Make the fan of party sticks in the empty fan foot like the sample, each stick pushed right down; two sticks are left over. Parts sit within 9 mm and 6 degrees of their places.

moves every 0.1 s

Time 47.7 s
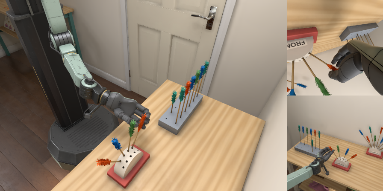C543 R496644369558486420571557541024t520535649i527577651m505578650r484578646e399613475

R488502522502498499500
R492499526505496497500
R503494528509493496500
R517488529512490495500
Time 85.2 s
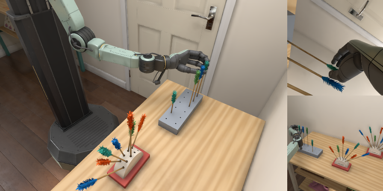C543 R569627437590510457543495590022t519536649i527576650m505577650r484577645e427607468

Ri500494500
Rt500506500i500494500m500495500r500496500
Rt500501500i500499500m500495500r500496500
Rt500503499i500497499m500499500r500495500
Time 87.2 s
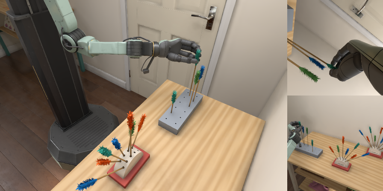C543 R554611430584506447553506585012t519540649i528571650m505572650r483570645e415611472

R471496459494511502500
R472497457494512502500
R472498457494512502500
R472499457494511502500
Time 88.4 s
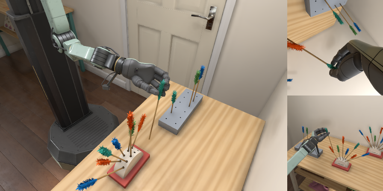C543 R514608376551494414583530547012t519540649i528571650m505572650r483570645e403613473

R470505474494511502500
R480508483496508502500
R490510491498504501500
R496508496499502500500
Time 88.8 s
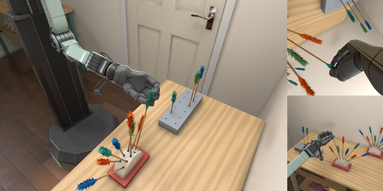C543 R504611367542489410587535536012t519540649i528571650m505572650r483570645e401613475

hold
hold
hold
R500502500
R499504499
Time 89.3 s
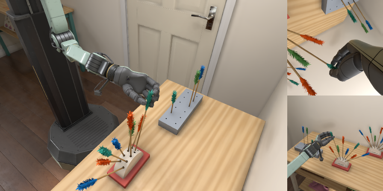C543 R504612367541489410587535535012t519540649i528571650m505572650r483570645e401613475

R498505498
R498506498
hold
hold
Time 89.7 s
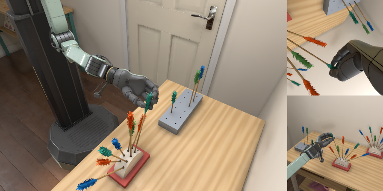C543 R503615366541489409587535535012t519540649i528571650m505572650r483570645e400613475

R500500500
hold
hold
R499502499
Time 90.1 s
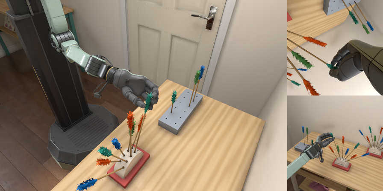C543 R503615366541489409587535535012t519540649i528571650m505572650r483570645e400613475

R498506498
R499510498499500501500
R500512498
R501511500498500502500
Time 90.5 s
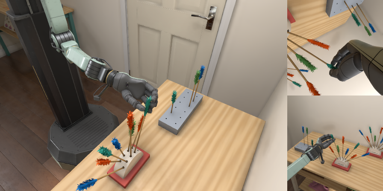C543 R503619365541488410587536535012t519540649i528571650m505572650r483570645e400613475

R501509501497500503500
R502507502
hold
hold
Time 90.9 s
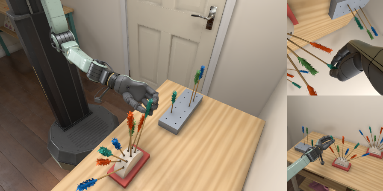C543 R503621366542487410586539534012t519540649i528571650m505572650r483570645e401613475

hold
Rt500502500i500499500r501500500
Rt500499500i500501500r500501500
Rm500501500
Rt500499500i500501500
Rt500499500i500501500m500502500r500501500
Rt500498500i500502500m500503500r500502500
Rt500496500i500505500m500505500r500506500
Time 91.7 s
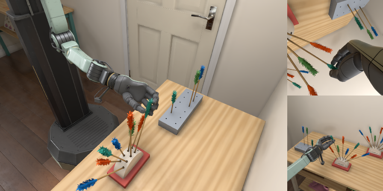C543 R503621366542487410586539534016t518538649i528573650m505574650r483572645e401613475

Rt501497500m500503500r500506500
hold
hold
R497501506
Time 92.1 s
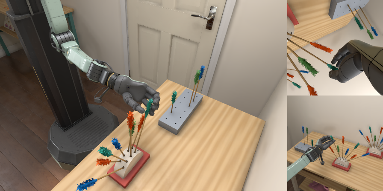C543 R503621366542487410586539534023t519535649i528578651m505577650r483578645e401613475

R493502516
R494502527501498499500
R499503535505493498500
R510503538507489498500
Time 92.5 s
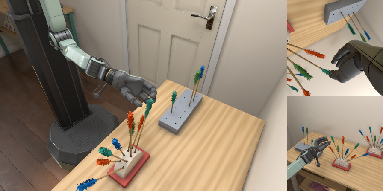C543 R501622375544489411585537537023t519535649i528578651m505577650r483578645e395613482

R523502538509487497500
R531501536510486496500
R535501535509486496500
R536501535509486497500
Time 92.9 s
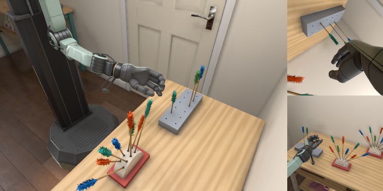C543 R512624392560498420578527557023t519535649i528578651m505577650r483578645e395613482

R536501536509486497500
R536501536509486497500
R535502535509487497500
R535502535509487497500
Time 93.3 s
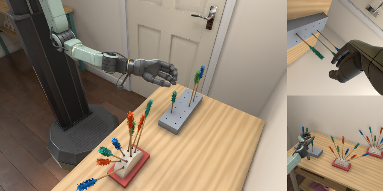C543 R530625410576506435564513576023t519535649i528578651m505577650r483578645e400613478

R535502536509486497500
R534501536508487497500
R532501535507489497500
R526501529506491498500
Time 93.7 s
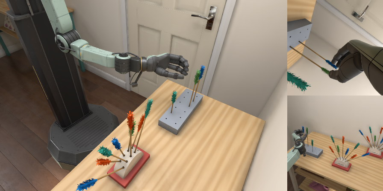C543 R543626425585509449551502586023t519535649i528578651m505577650r483578645e408612474

R519501520505493499500
R511501511503496499500
R505500504
R501500501500499500500
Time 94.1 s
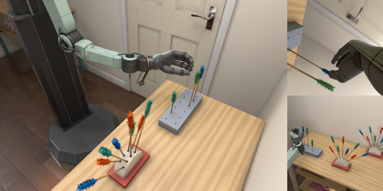C543 R550626433589510456544496590023t519535649i528578651m505577650r483578645e412612472

hold
hold
R506500497
R514500494
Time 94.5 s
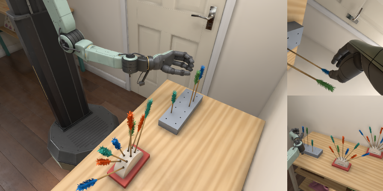C543 R551626433590510457544496590023t519535649i528578651m505577650r483578645e413611472

R520500491
R521502491500499500500
R518502492
R514501493
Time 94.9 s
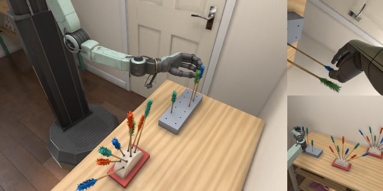C543 R560627429590510458543496590023t519535649i528578651m505577650r483578645e421609467

R509500495
R504500498
hold
hold
Rt500502500i499497500m500499500
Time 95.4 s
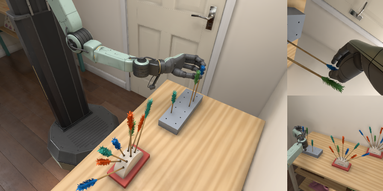C543 R563627428590510458543496590023t519535649i528578651m505577650r483578645e424608466

Rt500506500i499494500m500495500r500496500
Rt500506500i500493500m500494500r500495500
Rt500506500i500492500m500494500r500495500
Rt500501499i500492499m500494499r500495500
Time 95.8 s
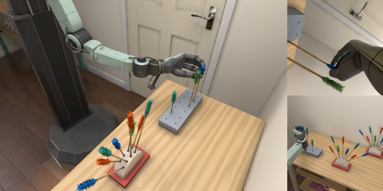C543 R562627428590510458543496590013t519540649i527572651m505572651r483573645e424608466

Rt500503499i500497499m500499499r500493500
Rr500493500
R500498502499500500500
R499496505497500499500r501498499
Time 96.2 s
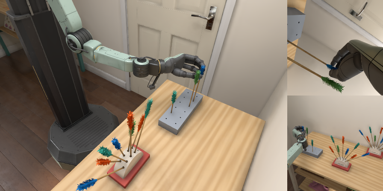C543 R562627428590510458543497590013t519538649i527570650m505571650r483568646e424608466

R499489506497500499500r501497499
R499481503
R500477501r500498499
R500478500
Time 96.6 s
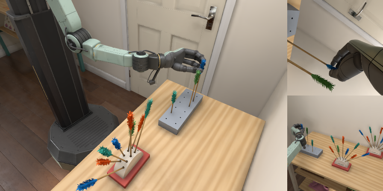C543 R562621430590508457543499590013t519538649i527570650m505571650r484568646e422608467

R500484500r500498499
hold
Rr500499500
R500500500
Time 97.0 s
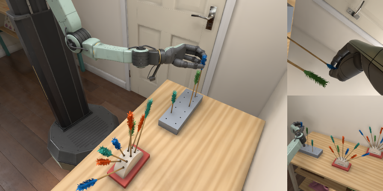C543 R562615430590508457543499590013t520539649i527570651m505571650r484568646e422608467

hold
R492499500498501501500
R481497500495503502500
R473497494491505504500
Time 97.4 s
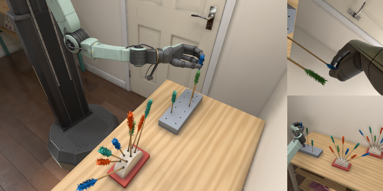C543 R558615429589508455545503589013t520539649i527570651m505571650r483568646e419610469

R470499483488507505500
R472502473486508506500
R476505466486508507500
R478508462485508507500
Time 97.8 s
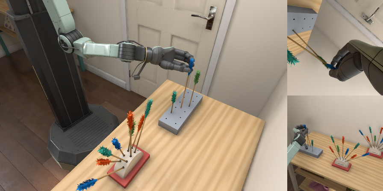C543 R546615418583505444553525581013t520539649i527570651m505571650r483568646e411611471

R478509461485509507500
R476509462485509508500
R473509464485509508500
R471510466485509507500
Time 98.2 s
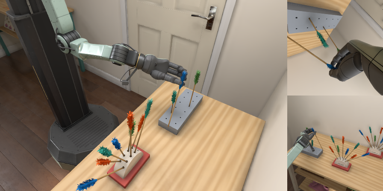C543 R535619401575500434558548565013t520539649i527570651m505571650r483568646e408612472

R468511469485509507500
R467512473485509507500
R469511479486509507500
R476511485489507505500
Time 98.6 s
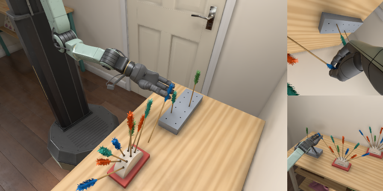C543 R522623389568492427559565547013t520539649i527570651m505571650r483568646e402613475

R486510489493504503500
R493508493497503502500
hold
R500501500
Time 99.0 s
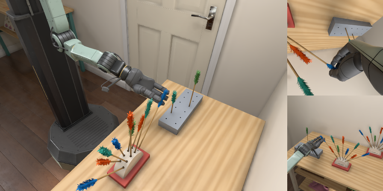C543 R516627385564488424559572538013t520539649i527570651m505571650r483568646e401613477

R500500501500500500500
hold
hold
R500501498
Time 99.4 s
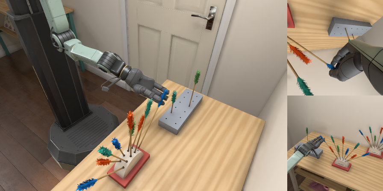C543 R516627385564488424559572538013t520539649i527570651m505571650r483568646e401613477

R499503497
R498504496
R497505496
R498504497
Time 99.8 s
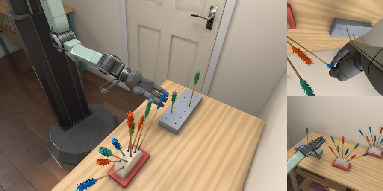C543 R515628383564488424559572538013t520539649i527570651m505571650r483568646e401613476

hold
hold
hold
R498503498
R496506496
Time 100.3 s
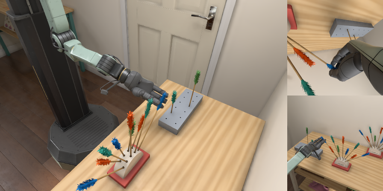C543 R515629383564488424559572538013t520539649i527570651m505571650r483568646e401613476

R496508495499500501500
R497510496498500501500
R498510499497500501500
R498509501497499502500
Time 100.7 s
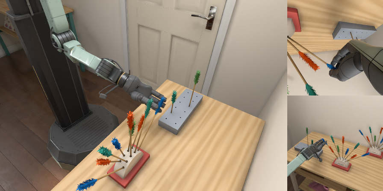C543 R514633381564487424558573536013t520539649i527571651m505571650r484568646e401613476

R499505501
hold
hold
hold
R500500500t500502500i500499500
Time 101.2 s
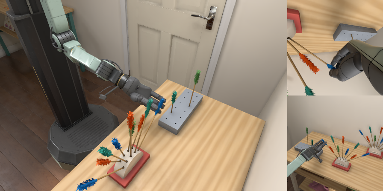C543 R513635381565486425557575535013t519539649i527570651m505571650r483568646e400613476

Rt501500500i500499500r500499500
Rt500499500i500501500m500501500r500501500
hold
Rt500499500i500502500m500502500r500502500
Rt500499500i500502500m500502500r500502500
